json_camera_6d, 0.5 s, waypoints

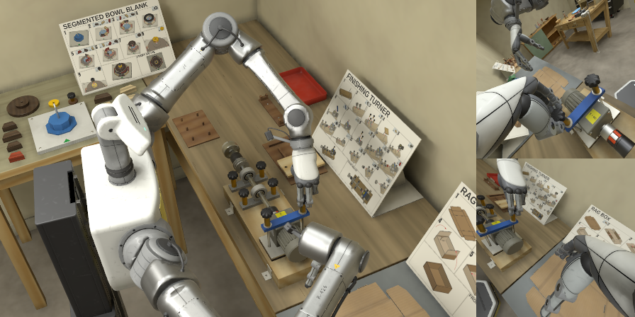R 211 271 1542, -16 70 70, 76 -37 54, 104, tips 9 -10 133, 25 112 135, 6 113 135, -11 113 131. L 181 112 1776, 8 74 66, -14 -65 75, 23, tips 15 -30 134, 26 -68 135, 6 -69 136, -11 -46 60. Base. Camera 1492, -9 -74 -66
{"right": {"position": [0.211, 0.271, 1.542], "rotation": [-0.635, -0.616, 0.467, 0.756, -0.371, 0.539], "gripper": 0.104, "thumb": [0.009, -0.010, 0.133], "index": [0.025, 0.112, 0.135], "middle": [0.006, 0.113, 0.135], "ring": [-0.011, 0.113, 0.131]}, "left": {"position": [0.181, 0.112, 1.776], "rotation": [-0.986, 0.159, -0.052, -0.144, -0.649, 0.747], "gripper": 0.023, "thumb": [0.015, -0.030, 0.134], "index": [0.026, -0.068, 0.135], "middle": [0.006, -0.069, 0.136], "ring": [-0.011, -0.046, 0.060]}, "base": [0.000, 0.000, 0.000]}

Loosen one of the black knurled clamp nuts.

{"right": {"position": [0.211, 0.271, 1.542], "rotation": [-0.635, -0.615, 0.468, 0.756, -0.370, 0.539], "gripper": 0.104, "thumb": [0.009, -0.010, 0.133], "index": [0.025, 0.112, 0.135], "middle": [0.007, 0.113, 0.135], "ring": [-0.011, 0.113, 0.131]}, "left": {"position": [0.182, 0.112, 1.775], "rotation": [-0.979, 0.187, -0.077, -0.182, -0.645, 0.742], "gripper": 0.025, "thumb": [0.015, -0.029, 0.134], "index": [0.026, -0.070, 0.135], "middle": [0.006, -0.070, 0.136], "ring": [-0.011, -0.046, 0.060]}, "base": [0.000, 0.000, 0.000]}
